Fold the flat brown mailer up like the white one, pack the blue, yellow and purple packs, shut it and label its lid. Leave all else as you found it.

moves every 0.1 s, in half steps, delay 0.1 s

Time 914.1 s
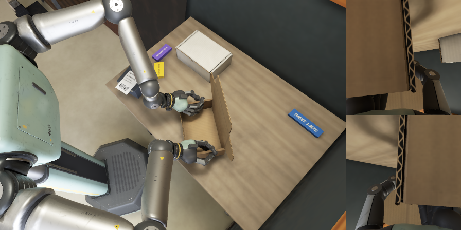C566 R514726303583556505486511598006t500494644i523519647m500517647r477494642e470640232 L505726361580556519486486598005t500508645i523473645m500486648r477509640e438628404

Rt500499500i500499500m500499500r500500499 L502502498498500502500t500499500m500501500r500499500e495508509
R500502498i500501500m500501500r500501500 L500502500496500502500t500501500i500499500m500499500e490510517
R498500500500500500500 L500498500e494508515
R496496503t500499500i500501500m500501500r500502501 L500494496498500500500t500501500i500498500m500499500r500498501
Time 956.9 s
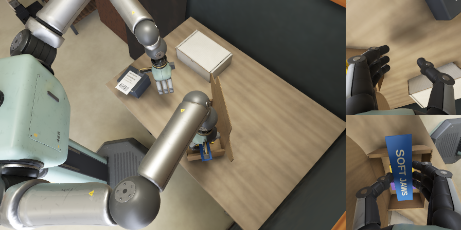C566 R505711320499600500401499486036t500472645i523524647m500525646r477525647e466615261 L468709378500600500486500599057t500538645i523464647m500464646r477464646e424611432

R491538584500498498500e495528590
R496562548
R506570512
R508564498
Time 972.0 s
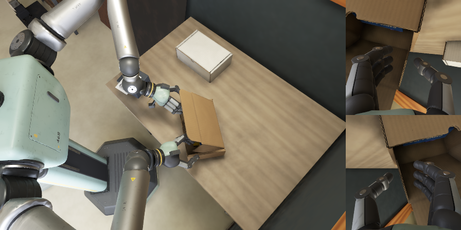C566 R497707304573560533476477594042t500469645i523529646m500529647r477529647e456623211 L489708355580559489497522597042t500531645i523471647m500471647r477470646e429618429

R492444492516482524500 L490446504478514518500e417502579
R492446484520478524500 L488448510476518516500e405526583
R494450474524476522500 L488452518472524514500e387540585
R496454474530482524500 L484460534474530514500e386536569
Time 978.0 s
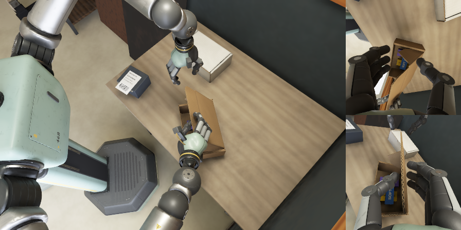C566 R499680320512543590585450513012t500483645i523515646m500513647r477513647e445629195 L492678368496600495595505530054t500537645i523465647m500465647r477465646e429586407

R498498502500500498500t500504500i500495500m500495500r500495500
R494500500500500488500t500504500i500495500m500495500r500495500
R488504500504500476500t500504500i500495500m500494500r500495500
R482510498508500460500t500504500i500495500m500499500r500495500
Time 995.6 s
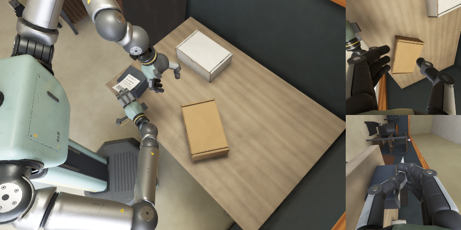C566 R417717372443501582499400500000t500495643i523498642m500508647r477502644e456680240 L476673359526597504592474530054t500537645i523465646m500465647r477465646e417580415

R508430458t500512494m500485493r500497499e514454454
R508434462i500499500
R504448470m500484493r500496498
R502468482t500513493
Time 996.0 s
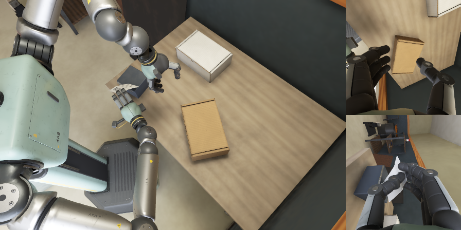C566 R419704365443501582499400500000t500495643i523499643m500508647r477503645e458673232 L476673359526597504592474530054t500537645i523465646m500465647r477465646e417580415

R500486492r500496498
Rt500514493i500499500
Rm500483492
Rt500514492i500498499r500496498
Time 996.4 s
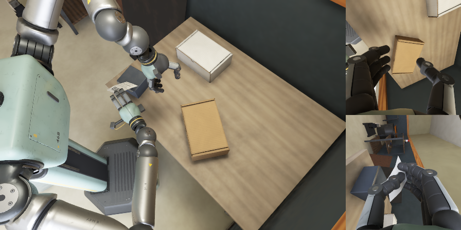C566 R420700362443500582499400500000t500495643i523498643m500508647r477502644e458671229 L476673359526597504592474530054t500537645i523465646m500465647r477465646e417580415

Rt500515492m500481491r500495498
hold
R496500500
Rt500516491i500499500m500480491
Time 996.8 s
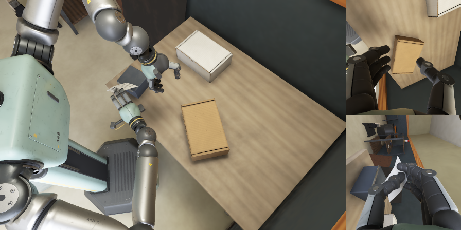C566 R419700362443500582499400500000t500496643i523497642m500508647r477502644e458671229 L476673359526597504592474530054t500537645i523465646m500465647r477465646e417580415

Rr500494498
hold
hold
R524496488496506496500t500513494i500501501m500484493r500497499 L522500496500502500500
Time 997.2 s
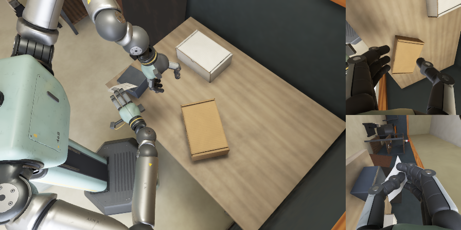C566 R419700362443500582500400500000t500496643i523496642m500508647r477502645e458671229 L476673359526597504592474530054t500537645i523465646m500465647r477465646e417580415

R552494476492514490500t500510495i500502501m500485493r500498499 L548504494500504500500
R578494465490518486500t500508496i500503501m500486494r500499499 L568508490502504500500
R592492457488522484500t500507497i500504502m500487495r500500499e494450446 L580510487502506500500
R598490455486526482500t500506498r500499500e492446444 L584510487502506500500
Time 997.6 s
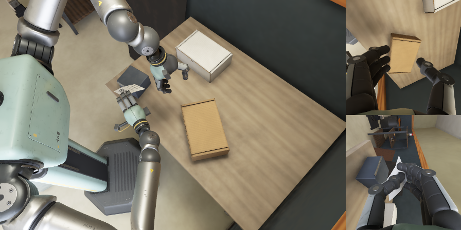C566 R433699357453510588492401507000t500495644i523498643m500508648r477502645e457662219 L488675357525597504593475527054t500537645i523465646m500465647r477465646e425583409

R594492455486526482500t500505498m500487494r500499500e488452450 L580508489502506500500
R596492457486524482500i500502500m500486493r500499500e486458454 L580508489502506498500
R596490457488524482500m500487494e488458464 L580508489502506498500
R596492459486524482500t500505498i500501500 L578510491504506500500
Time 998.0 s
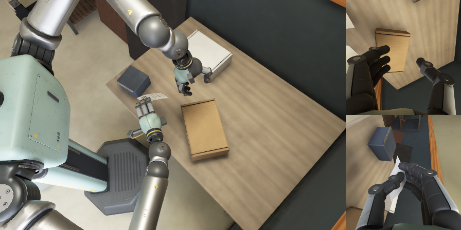C566 R455698347473524593481404520000t500494644i523501644m500507648r477503646e454652208 L506677354525597504594475522054t500537645i523465646m500465647r477465646e434587397

R600490457486526482500r500499500 L574508491502506500500
R598492457486526482500 L558506494502504498500
R596492459486526482500t500505498 L540502496
R594494461486524482500r500499499 L518500498500502498500
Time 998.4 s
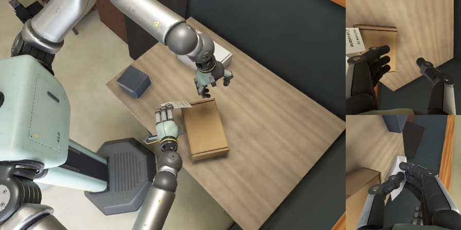C566 R478696337495536593474410534000t500494645i523501644m500507648r477504646e451646202 L521679352525597505595475518054t500537645i523465646m500465647r477465646e440592387

R586502461488522484500e498480494
R566522468492516488500
R542544472496508494500
R524552478498504498500 L498498502
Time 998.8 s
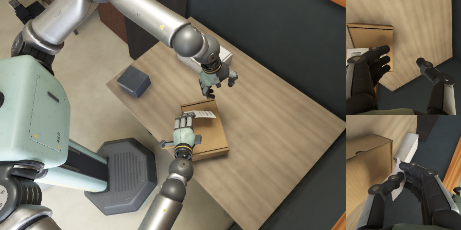C566 R495700329511543590471415544000t500494645i523501644m500507648r477504646e450645201 L523679352525597505595474518054t500537645i523465646m500465647r477465646e440592387

R514548482
R504538486
R500530490
R498528490
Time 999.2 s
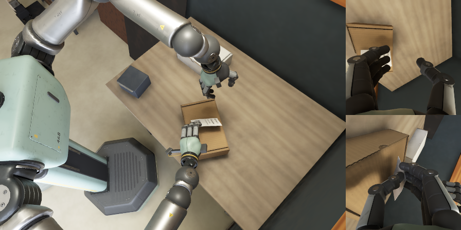C566 R498709325513543589471416545000t500494645i523501644m500507648r477504646e449648201 L523679352526597505595474518054t500537645i523465646m500465647r477465646e440592387

R500524492
R500514496
hold
hold
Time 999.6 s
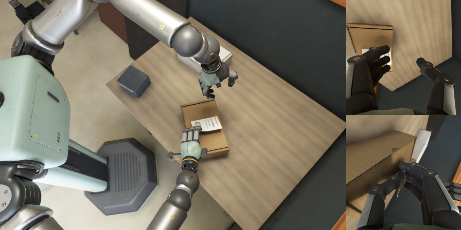C566 R499714323513543589471416545000t500494645i523501644m500507648r477504646e449651201 L523679352526597505595474518054t500537645i523465646m500465647r477465646e440592387

hold
hold
hold
R496496502 L496500504
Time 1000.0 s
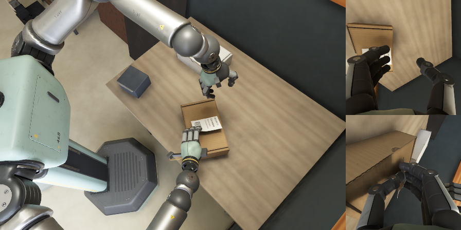C566 R499714323513543589471416545000t500494645i523501644m500507648r477504646e449650201 L523679352526597505595474518054t500537645i523465646m500465647r477465646e440592387

hold
R498498502
hold
R498498502
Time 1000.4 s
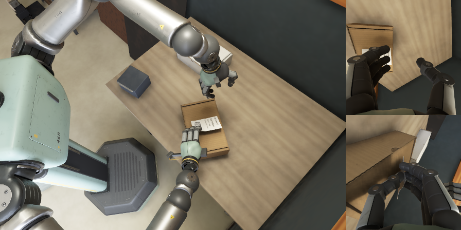C566 R499714323513543589471416545000t500494645i523501644m500507648r477504646e449650201 L523680352526597505595474518054t500537645i523465646m500465647r477465646e440592387

L498502498
L500522484e512512478
L504546466
L506568448
